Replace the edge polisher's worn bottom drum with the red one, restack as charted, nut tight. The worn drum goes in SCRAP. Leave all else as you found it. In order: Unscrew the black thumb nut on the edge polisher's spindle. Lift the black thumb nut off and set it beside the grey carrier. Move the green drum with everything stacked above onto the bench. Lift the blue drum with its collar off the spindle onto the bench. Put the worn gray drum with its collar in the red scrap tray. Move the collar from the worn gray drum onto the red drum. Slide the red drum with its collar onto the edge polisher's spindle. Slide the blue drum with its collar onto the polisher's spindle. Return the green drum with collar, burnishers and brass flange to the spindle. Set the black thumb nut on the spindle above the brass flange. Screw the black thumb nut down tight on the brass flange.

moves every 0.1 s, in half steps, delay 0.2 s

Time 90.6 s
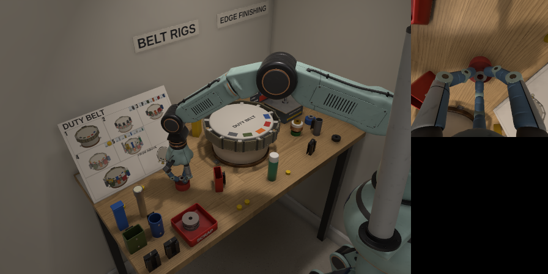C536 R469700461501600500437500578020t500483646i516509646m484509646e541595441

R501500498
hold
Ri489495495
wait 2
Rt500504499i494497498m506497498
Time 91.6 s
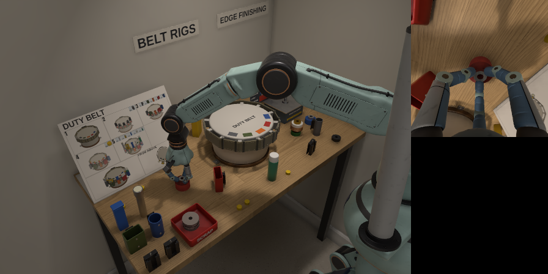C536 R469700461501600500437500578022t500482647i517509647m483510647e541594441

Rt500479500i517510500m482510500
Rm486508500
Ri512507500m489506500
Ri505503500m497502500
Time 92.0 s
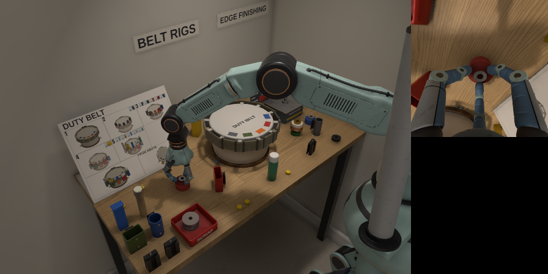C536 R469700461501600500437500578050t500467647i528516647m471516647e541595441

Ri501501500
R500504500
R499510502
R499516502
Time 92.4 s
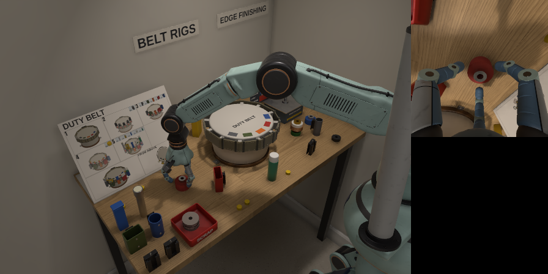C536 R469700461501600500437500578064t500460646i535520647m465520647e541595441

R499518502
R500514500
R500506500
hold
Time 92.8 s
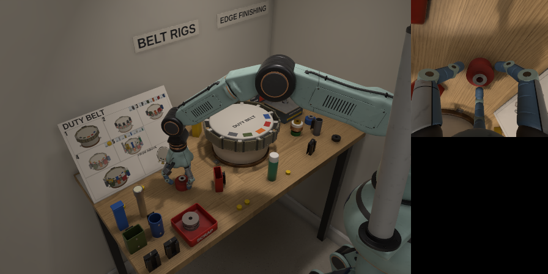C536 R469703461501600500437500578064t500460646i535520647m465520647e541597441

hold
Rt500505500i496497500m504498500
hold
Ri496497500m504498500
Rt500505500i496498500m504498500
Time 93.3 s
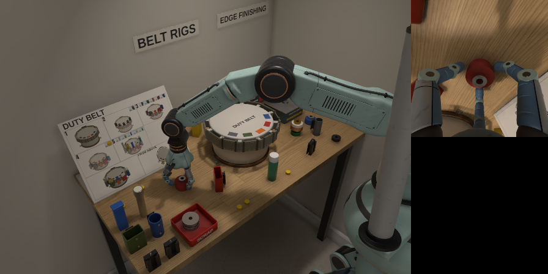C536 R469704461501600500437500578057t500464646i532518647m468518647e541597441

Ri495498500m504498500
Rt500505500i496498500m504498500
Rt500505500i499500500m500499500
Rt500503499i496497498m504497498
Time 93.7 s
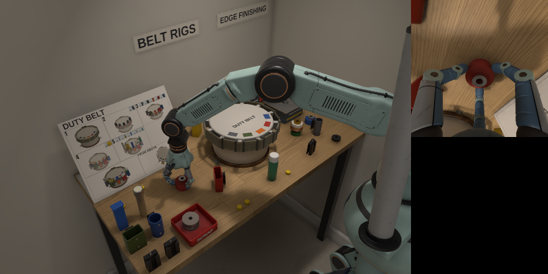C536 R469703461501600500437500578050t500469647i529517647m471517647e541597441

Rt500507497i489493496m511494496
Rt500512495i483489493m518490493
R500498500i483490494
R500490500
R500482500
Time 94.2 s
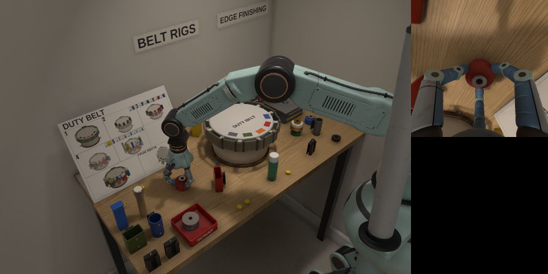C536 R469703461501600500437500578047t500469646i528515646m473516646e541597441

R500468500i483491494
R500452500
R502440501
R502430504
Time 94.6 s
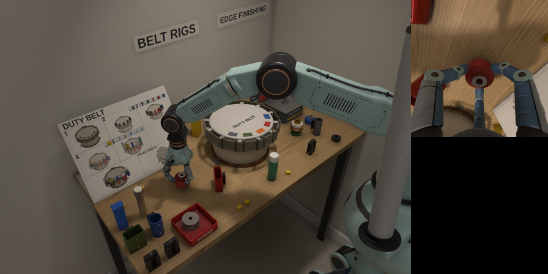C536 R469697461501600500437500578047t500469646i528515646m472516646e542593441

R508426510500498500500
R514422515500496500500
R524424523500494500500
R532430533500492500500
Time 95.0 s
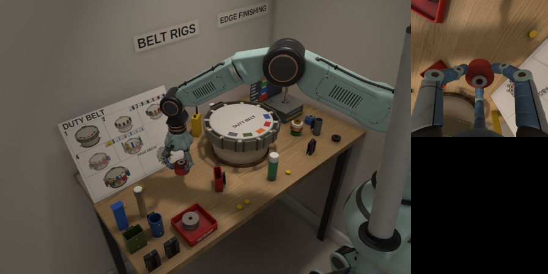C536 R471681463500600500436500577047t500469646i528515646m472516646e547583441

R540438542500490500500
R548446549500488500500
R556456556499486497500
R560462563499486497500
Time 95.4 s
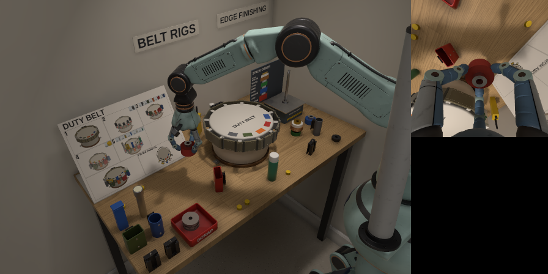C536 R479667471499600500431499572047t500469646i528515646m472516646e555571444

R566472566500484500500
R567476567500484500500
R568478570500484500500
R568478570501484498500
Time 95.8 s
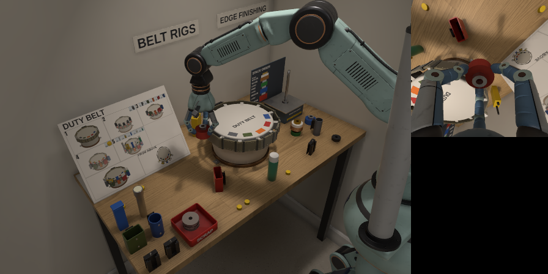C536 R495660487500600499422500562047t500469646i528516646m472516646e564563450

R566478569501482498500
R567478567501482498500
R569478568500484500500
R567480567500484500500
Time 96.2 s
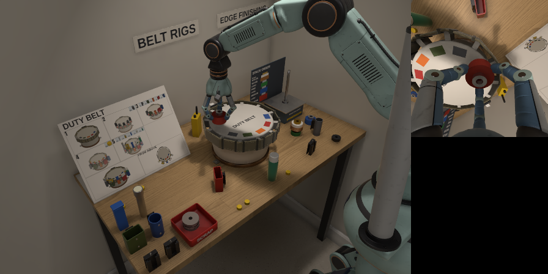C536 R509655501500600500415500552047t500469646i528516646m472516646e573558455

R568478570503484499500
R566478569501484498500
R567478567500482500500
R568478570500482500500
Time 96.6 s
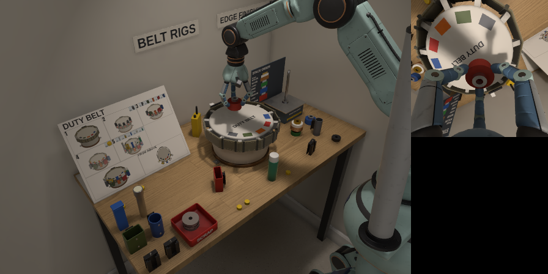C536 R524651515500600500409500541047t500469646i528516646m472516646e581556460

R566478569501484498500
R569480568501484498500
R569478568503484499500
R567478567500484500500
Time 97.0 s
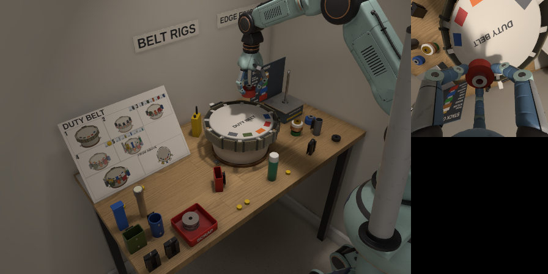C536 R539646531500600499404500529047t500469646i528516646m472516646e587556465

R566478569500484500500
R568480570501482498500
R569480568501482498500
R567480567500484500500
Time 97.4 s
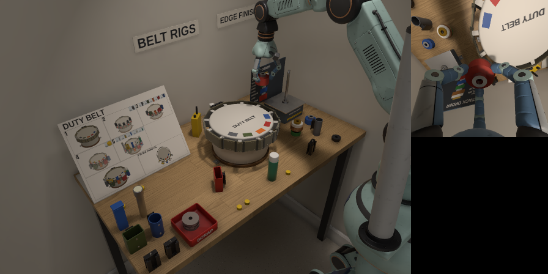C536 R555641547500600499401500515047t500469646i528516646m472516646e593558472

R569480568502484501500
R567480567503484499500
R564478565501484498500t500512496i483492493
R560482560501486498500
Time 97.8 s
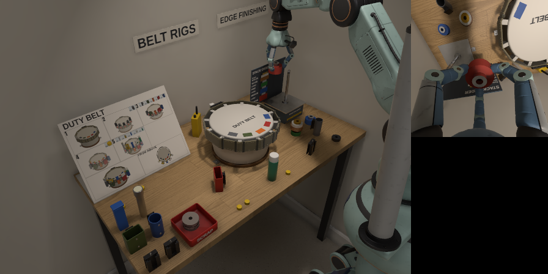C536 R569637560499600500400500504047t500469646i528516646m472516646e599564480

R550492553500488500500
R541500540500490500500
R534512534501492498500
R524522526501494498500
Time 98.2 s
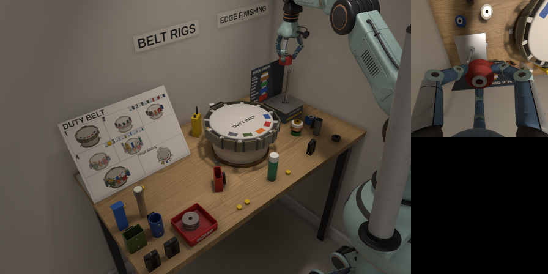C536 R580635572500600499400500494047t500469646i527516646m472516646e603573489

R518534517502496501500
R510538511502496501500
R504532505
R502522501
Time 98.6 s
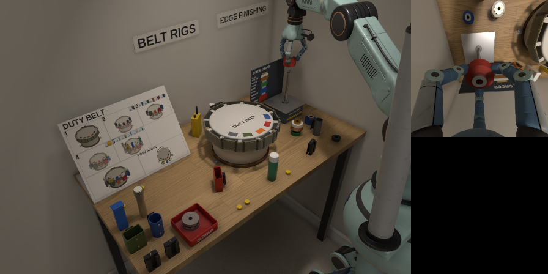C536 R584641576500600500400500490047t500469646i527516646m472516646e604578492

R500510500
hold
hold
hold
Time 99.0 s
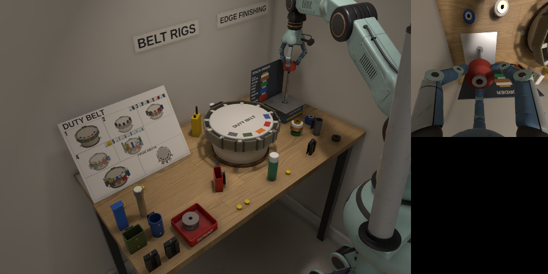C536 R584644576500600500401500490047t500469646i527516646m472516646e604578492

R500502500
R501506498
R499510497i484491494m517492494
R498510499
R500512500
R500512500
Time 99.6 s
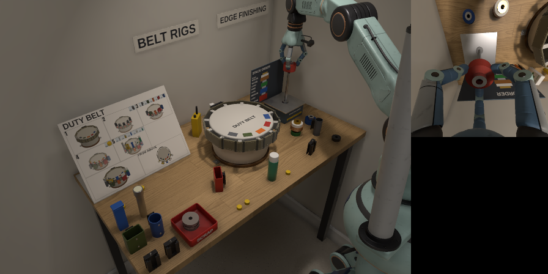C536 R584646576500600500401500490047t500469646i527516646m472516646e604578492

R500508500500504500500
R500506500500510500500
R500504500500518500500
R500502500500528500500
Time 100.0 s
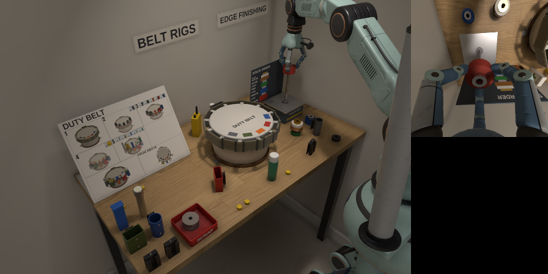C536 R584648576500600500400500492047t500469646i527516646m472516646e604578492

R500502500500534500500
R500500500500536500500
R500500500500536500500
R500500500500536500500
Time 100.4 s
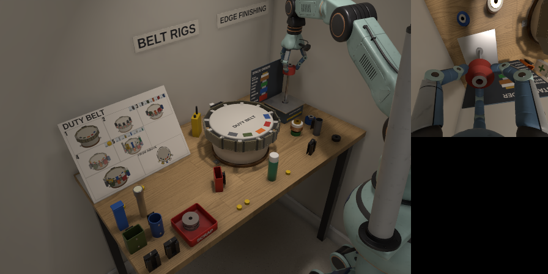C536 R584649576500600500401500514047t500469646i527516646m472516646e604578492

R500500500500536500500
R500500500499536502500
R500502500499536502500
R500502500500536500500
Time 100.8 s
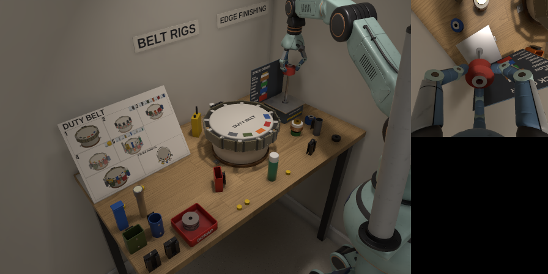C536 R584649576500600500410500544047t500469646i527516646m472516646e604578492

R500500500500536500500
R498500499500536500500
R500502500500534500500
R500502500500530500500
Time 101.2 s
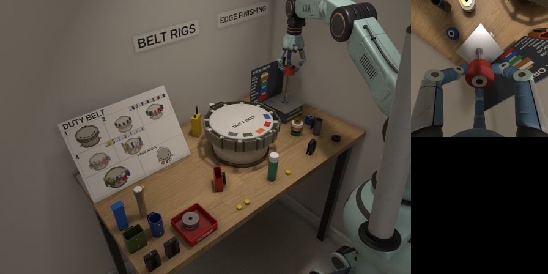C536 R584649576500600500423500564047t500469646i527516646m472516646e604578492

R500502500500522500500
R500500500500510500500
hold
R500500500500500500500
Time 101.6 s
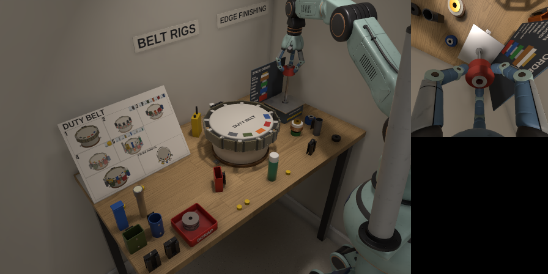C536 R584650576500600500437500578047t500469646i527516646m472516646e604578492

hold
R500504500i484492494m516493495
R500510500
R500514500t500511496i485493494m515493495
R500516500t500510497i485493495
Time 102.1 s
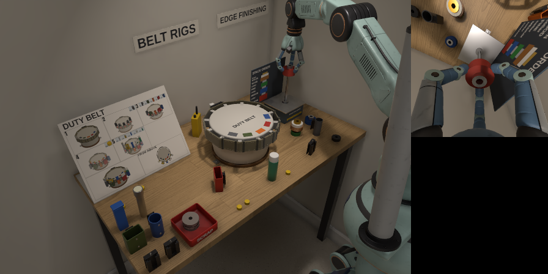C536 R584651576500600500438500578047t500470646i527516646m472516646e604579492

R500516500
R500518500
R500520500
R500522500503500502500
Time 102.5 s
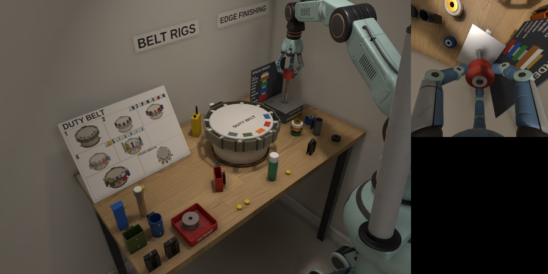C536 R584655576500600500438500578047t500470646i527516646m472516646e604579493

R501524498506500506500
R501528498511500509500
R501530498513502510500
R502530497515502511500
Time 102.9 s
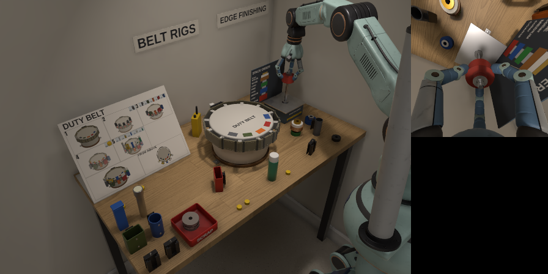C536 R584660576496600504438494578047t500470646i528516646m472516646e605576491

R502528497515500514500
R503526495515500514500t500509497m514493495
R503526495516500512500
R503524495516500512500
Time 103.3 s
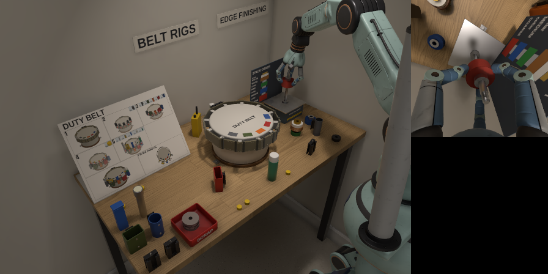C536 R585667575486598517439478577047t500471645i528517647m472518646e607570488

R506526494514500513500
R506526494514500513500
R506528494515500511500t500506499i486489494m514489495
R507528492513500510500
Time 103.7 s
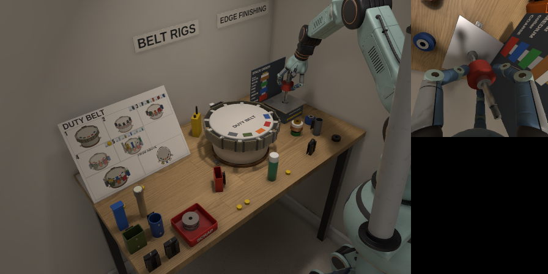C536 R585671575479594526441467574048t500472645i528519647m472520647e609567486

R507532492508500507500
R506540494504500505500
R505548496
R503552495t500504499m513486494
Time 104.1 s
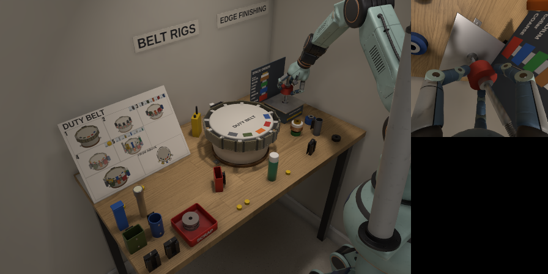C536 R585677574474591533443458571049t500473645i529520647m472521647e610567486

R503546495
R503536495
R503524495
hold
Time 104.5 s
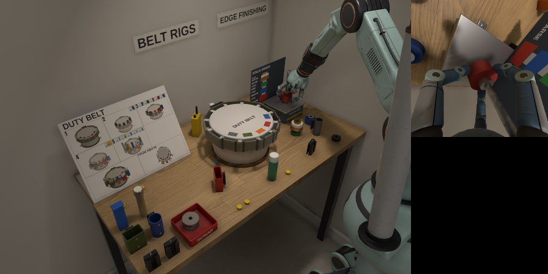C536 R585686574474591533444458571049t500473645i529520647m472521647e609572489

hold
hold
R500500500500500500500
Rt500503500i484488494m514485494
hold
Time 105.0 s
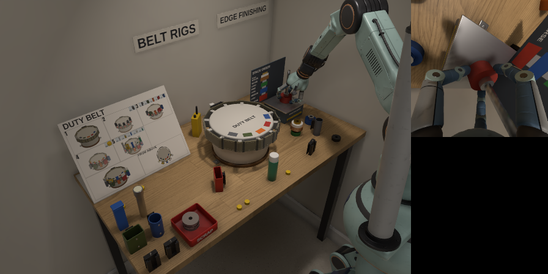C536 R585686575474591533444458571049t500472645i529520647m472521647e609572489

hold
R500500500
Rt500505499i483490494
hold
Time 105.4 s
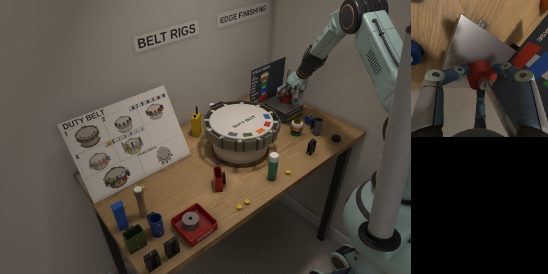C536 R585686575474591533443458571049t500471646i529519647m472519647e609572489

hold
hold
R500500500
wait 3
Rt500504499i490494497m509493497
Rt500501500i498499500m502499500
Rt500498500i501501500m498501500
Rt500496500i503502500m497501500
Rt500492500i505502499m494502499
Rt500492500i505501499m495501499
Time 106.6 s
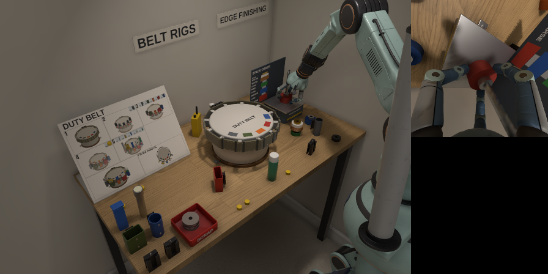C536 R585686575474591533444458571054t500469646i530521647m469520647e609572489

Ri503499500m498500500
Rt500497501i501499500m500499500
R501496498i500499500
R505490496m500499500
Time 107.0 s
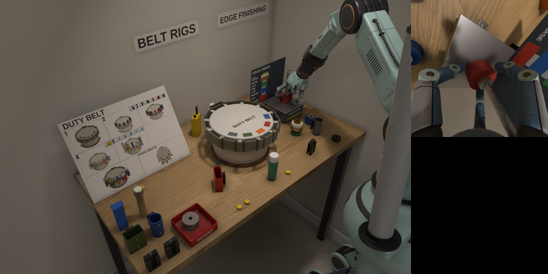C536 R585686575474591533444458571064t500461646i535521647m465521647e609572489

R505474496
R502448497
R501424498
R500408500
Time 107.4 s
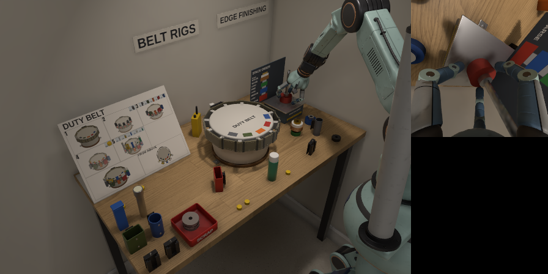C536 R586681574474591533444458571064t500460647i535520647m465520647e610568487

R499400502
R499398502
R500400500
R500414500
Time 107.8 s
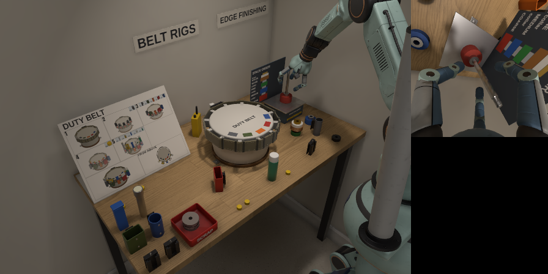C536 R585661574474591533444458571064t500460647i535520647m465520647e611558479

R502432501497500501500
R506456497497500498500
R511484493495500497500
R519516488491500495500
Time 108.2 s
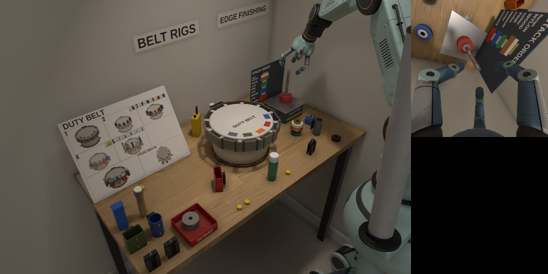C536 R586644574474591532444459572064t500460647i535520647m465520647e612554474

R525542485489500491500
R535564479486498487500
R541578473483498485500
R545582471481500484500
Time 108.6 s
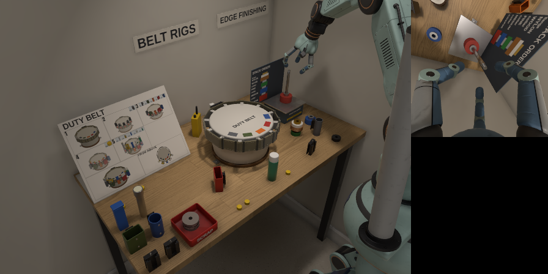C536 R591649570479594526442467574064t500460647i535520647m465520647e613556476

R548584470481502484500
R548584470480500486500
R544586472482500487500
R539588477485500486500
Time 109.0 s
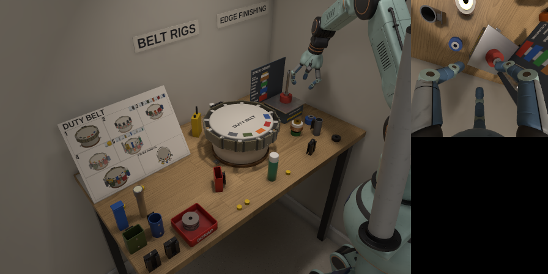C536 R601667564490599513439484577064t500460647i535520647m465520647e614562483

R530586480488500488500
R520582486491500492500
R512570491
R505550496499500497500
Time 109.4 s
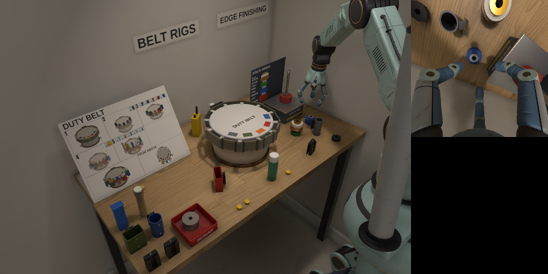C536 R609686558498600501438498578064t500460647i535520647m465520647e614572490

R501530498
R501514498
R500502500500500500500
hold
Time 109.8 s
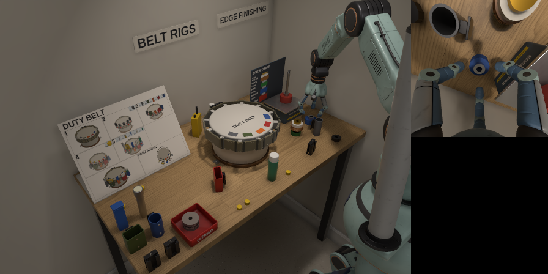C536 R611696558500600500438500578064t500460647i535520647m465520647e614576493

hold
R500508500
R500518500
R501530498
R501534498
